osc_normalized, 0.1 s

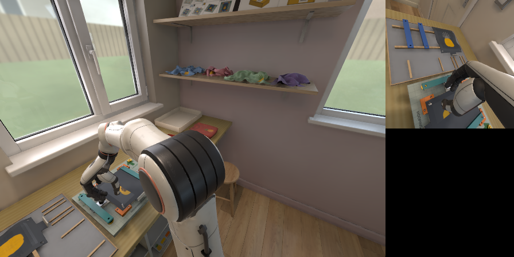R 558 72 900, -11 -17 -98, 54 81 -20, 36, tips 21 38 177, 34 94 178, 8 95 178, -14 57 94, -31 56 85. Base. Camera 8 95 1452, 64 -59 -49, -68 -73 0

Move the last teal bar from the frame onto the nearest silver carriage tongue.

[0.010, -0.033, 0.000, -0.003, 0.002, -0.112, 0.47, 0.000, 0.000, 0.000, 0.000, 0.000, 0.000, 0.000, 0.000, 0.000, 0.000, 0.000, 0.000, 0.000, 0.000, 0.000, 0.000, 0.000, 0.000]
